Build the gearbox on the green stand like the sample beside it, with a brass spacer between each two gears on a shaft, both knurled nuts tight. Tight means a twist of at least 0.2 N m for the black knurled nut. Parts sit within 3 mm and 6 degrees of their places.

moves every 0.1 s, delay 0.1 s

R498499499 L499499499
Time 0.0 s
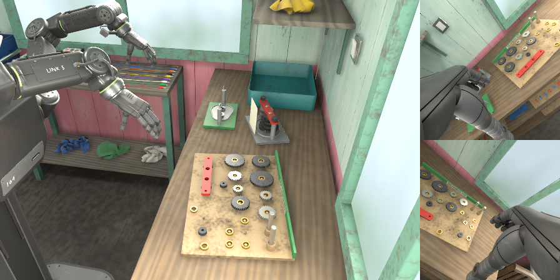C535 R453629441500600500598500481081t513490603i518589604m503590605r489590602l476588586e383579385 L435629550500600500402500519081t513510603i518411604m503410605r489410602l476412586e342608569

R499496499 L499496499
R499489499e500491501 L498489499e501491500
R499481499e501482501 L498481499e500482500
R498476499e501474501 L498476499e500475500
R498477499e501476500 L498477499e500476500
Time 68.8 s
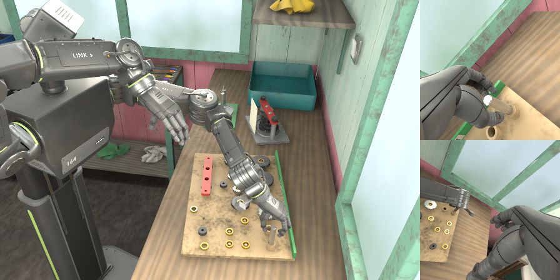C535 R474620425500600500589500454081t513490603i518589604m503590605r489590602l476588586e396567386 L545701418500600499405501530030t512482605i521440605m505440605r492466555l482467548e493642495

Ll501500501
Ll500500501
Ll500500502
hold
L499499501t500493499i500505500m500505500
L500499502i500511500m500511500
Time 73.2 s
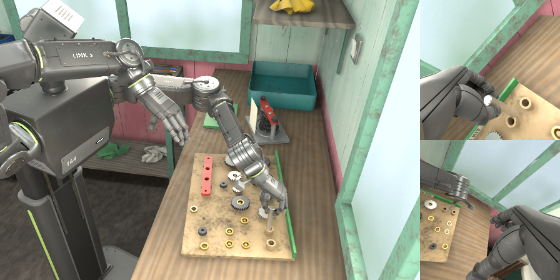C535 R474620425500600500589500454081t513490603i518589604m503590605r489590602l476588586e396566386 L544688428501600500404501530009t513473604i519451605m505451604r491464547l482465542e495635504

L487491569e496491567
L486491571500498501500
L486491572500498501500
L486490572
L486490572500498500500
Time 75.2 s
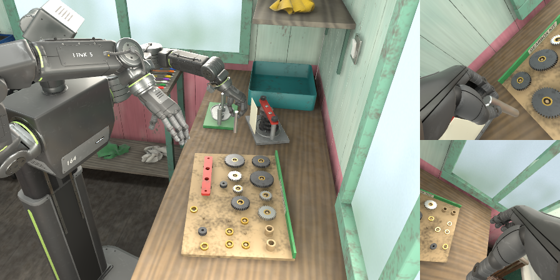C535 R474620426500600500589500454081t513490603i518589604m503590605r489590602l476588586e396567386 L524675541501600498402502520009t513473604i519451605m506451605r491464547l482465542e439635586

L486490570500498500500
L486490570t500489496
L486490570500498500500e475506502
L486491570e480507501
L486492570500498500500e486509500
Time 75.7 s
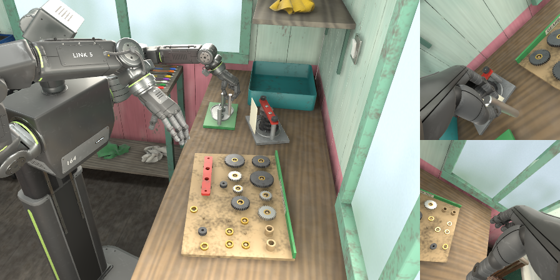C535 R474620426500600500589500454081t513490603i518589604m503590605r489590602l476588586e396567386 L519672570501600497402501518009t513473604i519451605m506451605r491464547l482465542e424637588

L486493569e491505500
L487498564501498500500e495503500
L488504556e499503500
L490514547501498499500
L491528538
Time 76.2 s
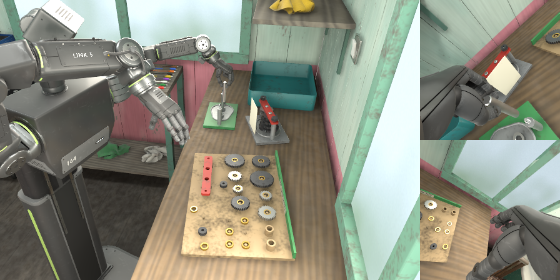C535 R474620426500600500589500454081t513490603i518589604m503590605r489590602l476588586e396567386 L515671596501600497401502516009t512473604i519451605m506451605r491464547l482465542e420639588

L493541530
L494548523500499500500
L495546517500498500500
L496537511
L497525506
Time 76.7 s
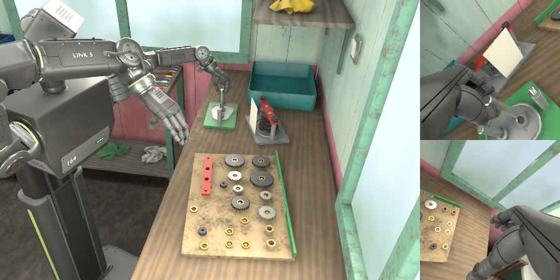C535 R474620426500600500589500454081t513490603i518589604m503590605r489590602l476588586e396567386 L513688607502600497401502514009t512473604i519451605m506451605r491464547l482465542e420643588

hold
hold
hold
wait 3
L499498499
L499498498
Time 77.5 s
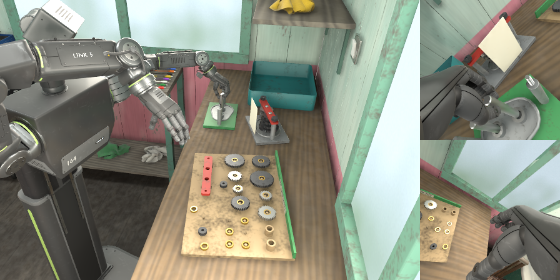C535 R474620426500600500589500454081t513490603i518589604m503590605r489590602l476588586e396567386 L512693608502600497401502514009t512473604i519451605m506451605r491464547l482465542e420645587

hold
hold
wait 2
L498500499502500498500t502490497
L498502498504500497500
L498503498
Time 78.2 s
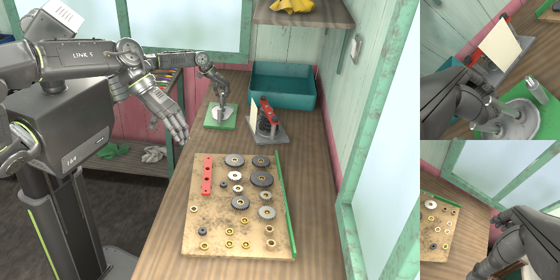C535 R474620426500600500589500454081t513490603i518589604m503590605r489590602l476588586e396567386 L513693608503600498401503514009t513473604i519451605m506451605r491464547l482465542e420645587

L498504498
L498505499
L498505499
L498505500
L499505499
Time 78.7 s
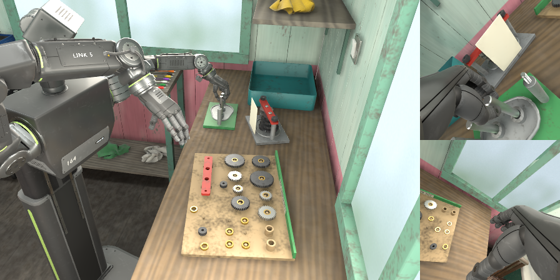C535 R474620426500600500589500454081t513490603i518589604m503590605r489590602l476588586e396567386 L512696608504600500401504514009t513473604i519451605m506451605r491464547l482465542e418646587

L499505499
L499506499
L498506500
L498505500
L498503500
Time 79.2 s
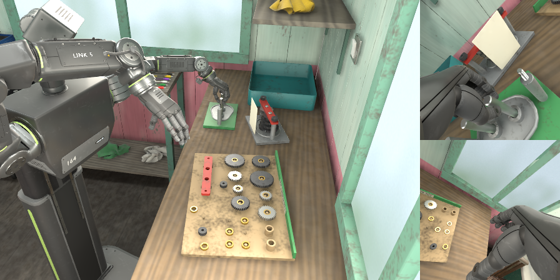C535 R474620426500600500589500454081t513490603i518589604m503590605r489590602l476588586e396567386 L512699608504600500401504514009t513473604i519451605m506451605r491464547l482465542e419646587

hold
hold
L499499499
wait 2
Lt500495499i500504499m500502499
L498497499t500501500i500501500m500501500
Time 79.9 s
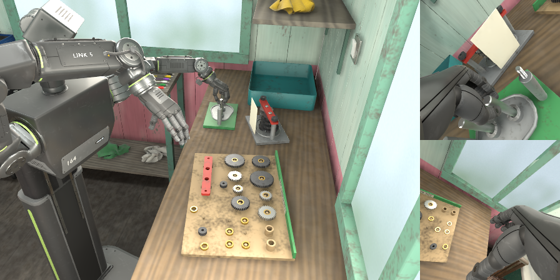C535 R474620426500600500589500454081t513490603i518589604m503590605r489590602l476588586e396567386 L512700608504600500401504514009t513473604i519451605m506451605r491464547l482465542e419647587

Li500499500m500499500
L498495499t500501500i499498500m500498500
L499487499t500501500i500497500m500497500
L499477498t500502500i500497500m500497500
L500470491t500508500i500490500m500490500r500501503l500501503e497494501
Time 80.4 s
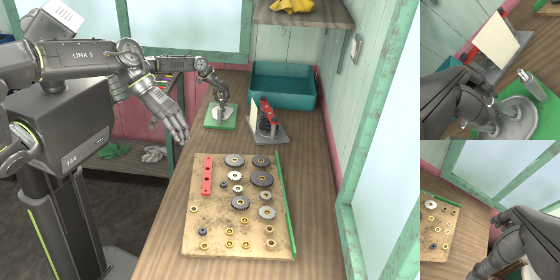C535 R474620426500600500589500454081t513490603i518589604m503590605r489590602l476588586e396567386 L512697607504600500401504514015t513475604i519448605m506448605r491464547l482465542e419646587

L501468481t500514500i500486500m500485500
L502475468i500487500m500487500r500502506l501501505
L503485457t500507500l501501502
L504493445500501500500r500500503l500500501
L505498437r500500502l500500501e500492501
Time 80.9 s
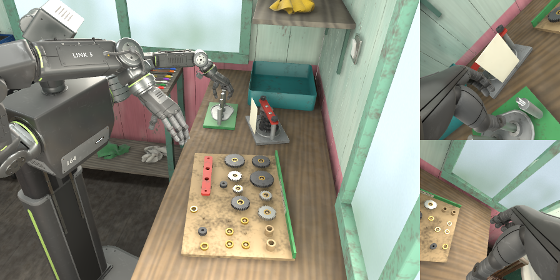C535 R474620426500600500589500454081t513490603i518589604m503590605r489590602l476588586e396567386 L514688597504600501401504514043t512489604i520433605m506433605r491466553l482467547e416643588

L505501431499501501500r500500502e504493501
L506505429e509495501
L506508428l500500501e517498500
L506510428r500500501l500500501e521497500
L505512429500501501500l500500501e526500499
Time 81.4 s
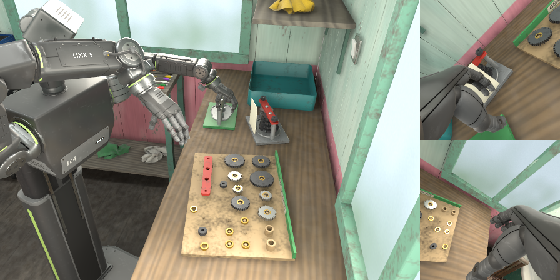C535 R474620426500600500589500454081t513490603i518589604m503590605r489590602l476588586e396567386 L516690570503600501401503514044t512489604i520433605m506433605r491466555l482467548e418640588

L505513429
L505513429l501500501
L506512428499501500500
L506512428
L506512429
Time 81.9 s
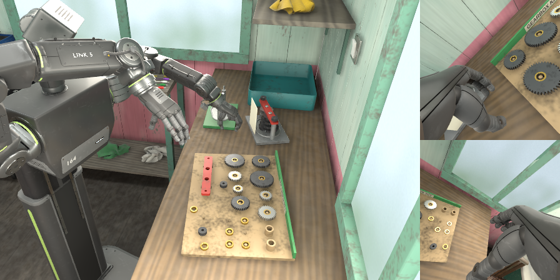C535 R474620426500600500589500454081t513490603i518589604m503590605r489590602l476588586e396567386 L519695541502600501401502515044t512489604i520433605m506433605r491466556l482467550e432639587

L505513429499501501500
L505513429
L505513429
L506513429
L506513429e565489453
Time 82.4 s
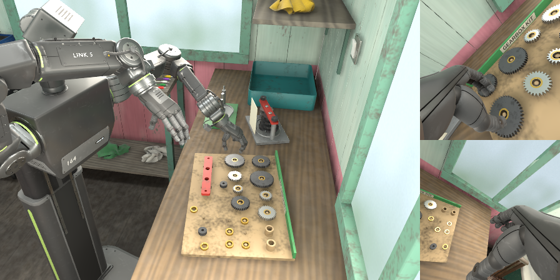C535 R474620426500600500589500454081t513490603i518589604m503590605r489590602l476588586e396567386 L522701513501600501401501516044t512489604i520433605m506433605r491466556l482467550e456635579

L505512429e560490448
L504511434499501501500e552492446
L504510441e543495450
L503508453
L502506465
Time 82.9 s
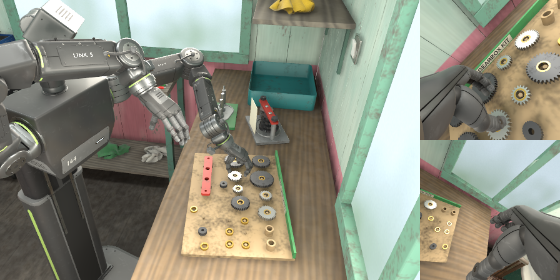C535 R474620426500600500589500454081t513490603i518589604m503590605r489590602l476588586e396567386 L525706486500600500401500517044t513489604i520433605m506433605r491466556l482467550e479632559

L500503479
hold
hold
hold
hold
L499500499
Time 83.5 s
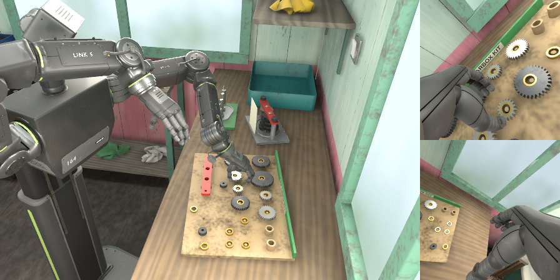C535 R474620426500600500589500454081t513490603i518589604m503590605r489590602l476588586e396567386 L525707479500600500401500517044t512489604i520433605m506433605r491466556l482467550e485632551

L499502499
L498504499
L498505500
L498506500
L498506500
L498506500
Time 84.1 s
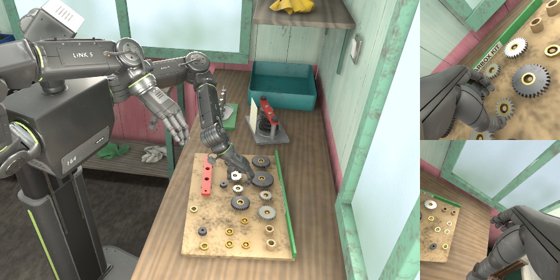C535 R474620426500600500589500454081t513490603i518589604m503590605r489590602l476588586e396567386 L525709479500600500402500517044t512489604i520433605m506433605r491466556l482467550e485633550

L498506500
L498506500
L498506499
L498506499
L499506499
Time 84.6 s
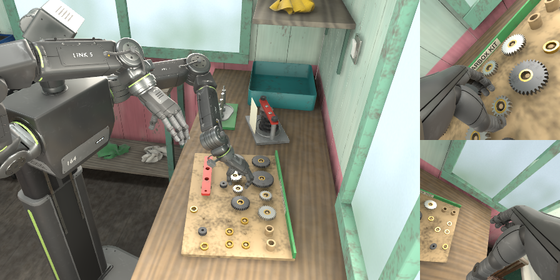C535 R474620426500600500589500454081t513490603i518589604m503590605r489590602l476588586e396567386 L525712479500600500402500517044t512489604i520433605m506433605r491466556l482467550e485634550

L499506500
L499506500
L498507500
L498507499
L499507499
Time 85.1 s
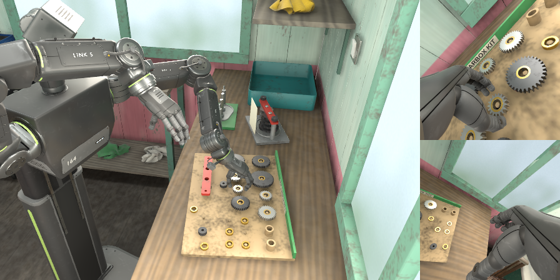C535 R474620426500600500589500454081t513490603i518589604m503590605r489590602l476588586e396567386 L525715479500600500402500517044t512489604i520433605m506433605r491466556l482467550e486635549

L499506499
L499505500
L499504500
L499503500
L499503500
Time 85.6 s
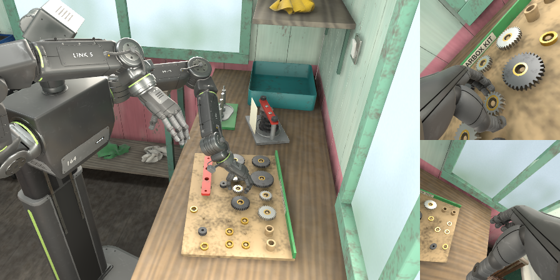C535 R474620426500600500589500454081t513490603i518589604m503590605r489590602l476588586e396567386 L525717479500600500401500517044t512489604i520433605m506433605r491466556l482467550e486637548

L498502500
L498502500
L498502500
L499503500
L499499500
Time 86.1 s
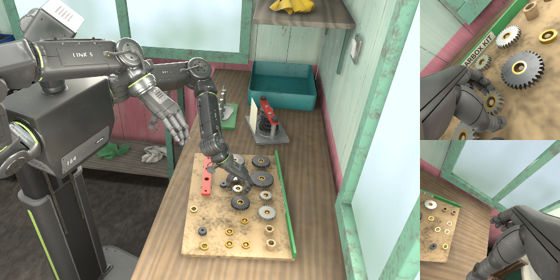C535 R474620426500600500589500454081t513490603i518589604m503590605r489590602l476588586e396567386 L525718479500600500402500517044t512489604i520432605m506432605r491466556l482467550e486637548

Lm499500500
hold
hold
Li501500500
hold
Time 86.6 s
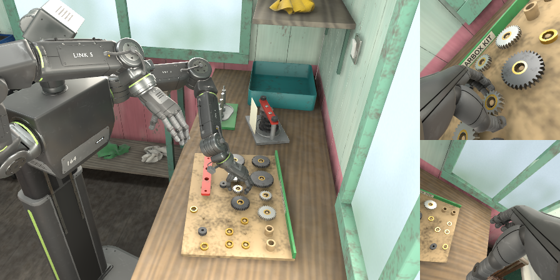C535 R474620426500600500589500454081t513490603i518589604m503590605r489590602l476588586e396567386 L525718479500600500402500517044t512489604i520433605m505433605r491466556l482467550e486637548

Lm501500500
L499496499
L499493499
L498493499i499500500
L498495500
hold
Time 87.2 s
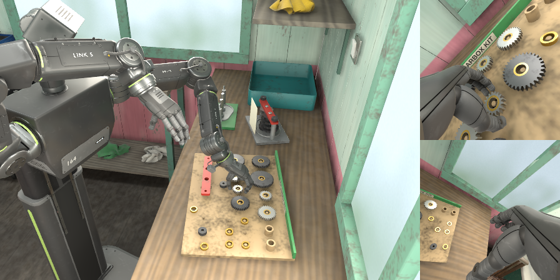C535 R474620426500600500589500454081t513490603i518589604m503590605r489590602l476588586e396567386 L525717479500600500401500517044t512489604i520433605m506433605r491466556l482467550e486637548

hold
hold
Lt500495500i500504500m500504500
Lt500490500i500510500m500510500
Lt500488500i500512500m500512500
Lt500493499i500503499m500503499r500500499
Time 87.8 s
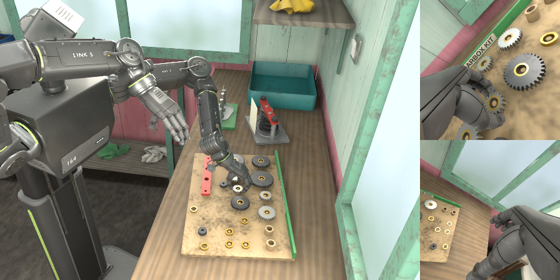C535 R474620426500600500589500454081t513490603i518589604m503590605r489590602l476588586e396567386 L525717479500600500402500517036t513485604i520437605m506437605r491466556l482467550e486636548

Lt502480494i499509497m499507497r500500498l500500498
Lt504466486i498516495m499514494r500500497
Lt505463482i498520493m499518492
Lt505464482i498522492m499519492r500500498l501500498
Lt505464482i497523492r500500498
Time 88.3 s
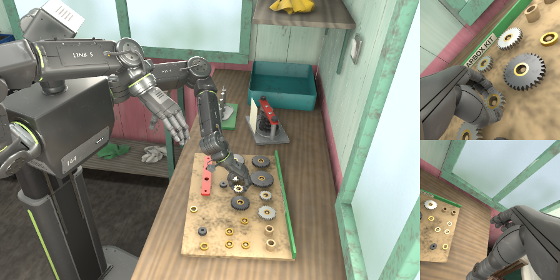C535 R474620426500600500589500454081t513490603i518589604m503590605r489590602l476588586e396567386 L525717479500600500402500517024t513477603i520440605m505442604r492466553l482467548e486636548

Lr500500498l500500498
Lt504466484i497521493m501516493r500500498l500500498
Lt503468485i499520493m501515494r500500498
Lt502469487i499519494m501514495r500500498l500499498
Lt502471488i498518495m500513495r500499498
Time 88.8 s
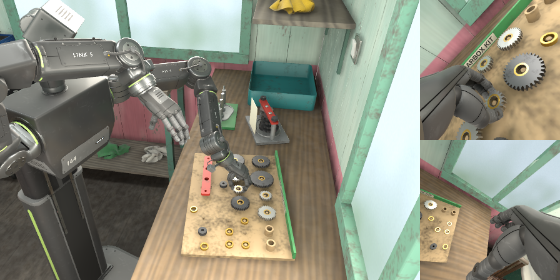C535 R474620426500600500589500454081t513490603i518589604m503590605r489590602l476588586e396567386 L525717479500600500402500517024t513478604i520441605m505443604r492466550l482466545e486636548

L499497499t502472489i498517495m500513495
L499494499t502474490i498516495m500512495r500499499l500499499
L499489501t502475491i499515496r500499499
L498483504t502476491m500511496
L498479510
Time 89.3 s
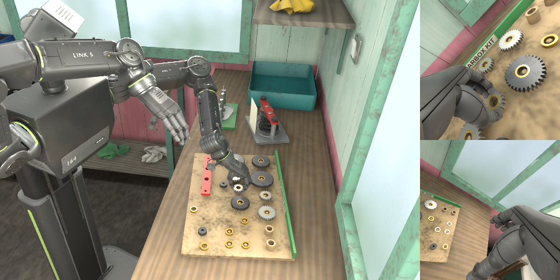C535 R474620426500600500589500454081t513490603i518589604m503590605r489590602l476588586e396567386 L525715479500600500401500517024t512479604i520441605m505443605r492465548l482465543e486636549

L497479520t503476492r500499499
L496482533t503477492i497514496
L494484547
L493485557501499500500
L492484564
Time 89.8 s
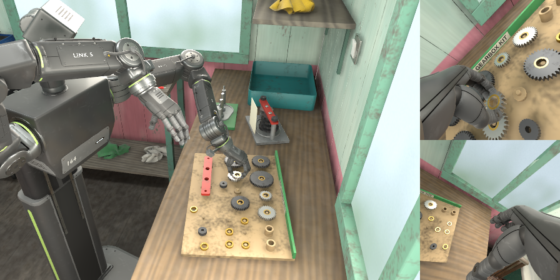C535 R474620426500600500589500454081t513490603i518589604m503590605r489590602l476588586e396567386 L524708491500600500401500517024t512479604i520441605m506443605r492464547l482465543e479634559

L492484567
L492483568
L492483568
L492483568500499500500e437511532
L492484569
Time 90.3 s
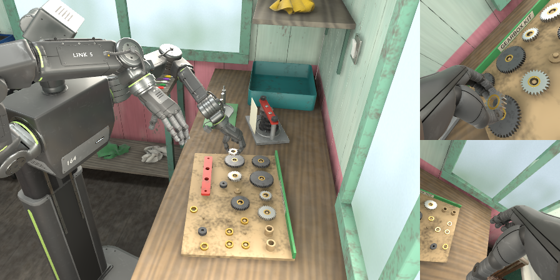C535 R474620426500600500589500454081t513490603i518589604m503590605r489590602l476588586e396567386 L521701518500600500401500517024t512479604i520441605m506443605r492464547l482465543e457635578

L492484568
L492484569
L492483569
L492483569e458504507
L492483569t504477492i498513496m499510496
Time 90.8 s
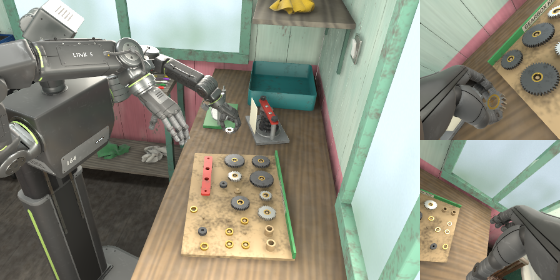C535 R474620426500600500589500454081t513490603i518589604m503590605r489590602l476588586e396567386 L519695546499600499401500516024t512479604i520441605m506443605r492464547l482465543e433638587

L492483568501499499500
L492484569
L492485569t503476492i498514496m500510496e478501501
L492487570t503474491i498515496m500511496e485503500
L492491569e490508499
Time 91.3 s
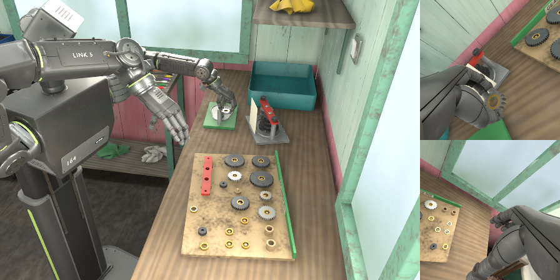C535 R474620426500600500589500454081t513490603i518589604m503590605r489590602l476588586e396567386 L516689574500600500401500515024t513479604i519441605m505443604r492464547l482465543e420639588

L492494569
L492498566500499500500
L492500559
L494502547t501475491
L495506533
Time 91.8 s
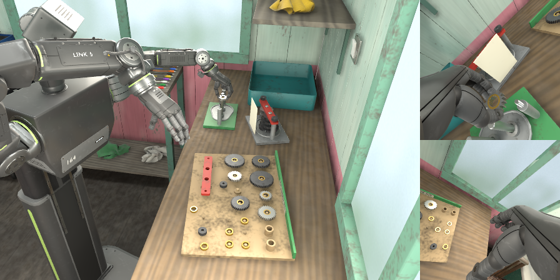C535 R474620426500600500589500454081t513490603i518589604m503590605r489590602l476588586e396566386 L513688600500600499401500514024t513478604i519441605m505443604r492464547l482465543e418641588

L497507520
L498506510
hold
hold
L498499499t502476491m500510496
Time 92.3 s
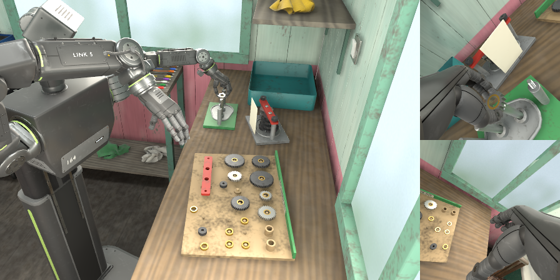C535 R474620426500600500589500454081t513490603i518589604m503590605r489590602l476588586e396566386 L513690608500600500401500514024t512478604i519441605m505443605r492464547l482465543e420642588

hold
hold
L498500500
L497502500
L497504500
L497505500
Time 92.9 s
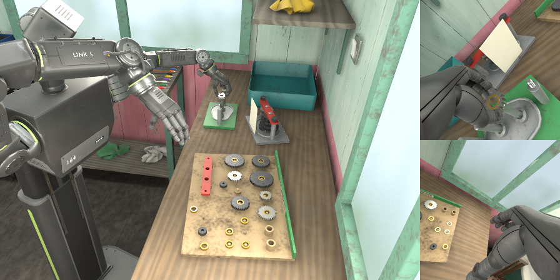C535 R474620426500600500589500454081t513490603i518589604m503590605r489590602l476588586e396566386 L512691608500600500401500514024t512478604i519441605m504443605r492464547l482465543e420642588

L498505499
L498506499
L499506499
L499506500
Lt501476492
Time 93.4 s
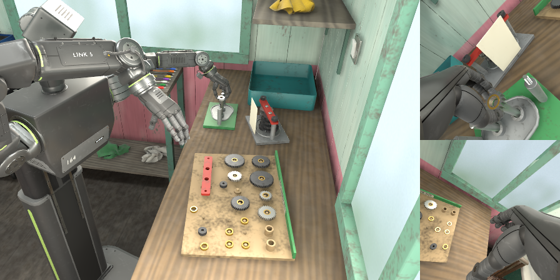C535 R474620426500600500589500454081t513490603i518589604m503590605r489590602l476588586e396566386 L512693608500600500401500514024t512478604i519441605m504443605r492464547l482465543e420643588

hold
hold
hold
L498506499
L498515499
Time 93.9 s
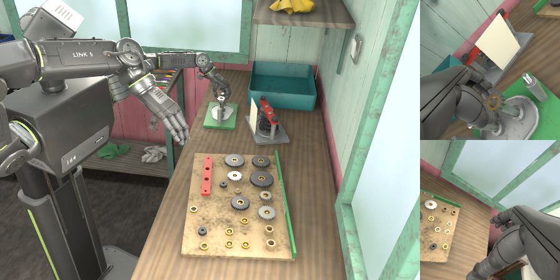C535 R474620426500600500589500454081t513490603i518589604m503590605r489590602l476588586e396566386 L512695608500600500401500514024t511479604i519442605m504443605r492464547l482465543e420643587

L498526500
L499534500
L499535500
L498533499
L498526500
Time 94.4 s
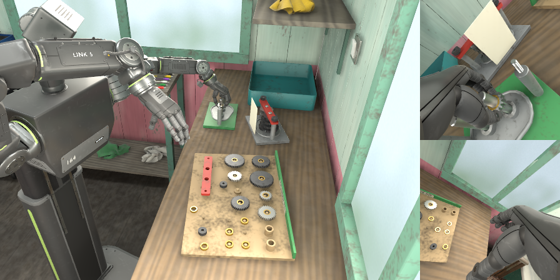C535 R474620426500600500589500454081t513490603i518589604m503590605r489590602l476588586e396566386 L512705608500600500401500514024t511479604i519442605m504443605r492464547l482465543e422646587

L498519499
hold
hold
L499501500t504476492i499513496m501510497
hold
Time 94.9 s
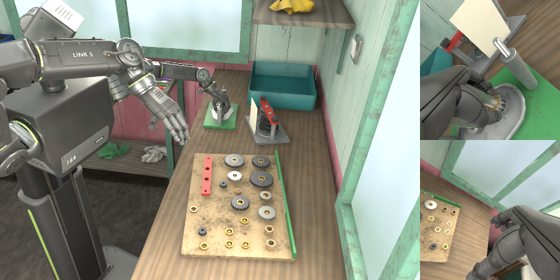C535 R474620426500600500589500454081t513490603i518589604m503590605r489590602l476588586e396566386 L512713608500600500401500514024t510479604i519442605m504443605r492464547l482465543e423649586

hold
hold
hold
L498498499t503482495i499510498m500507498
Lt501494499i500503499m500503499
L498497499t500501500i500499500m500499500
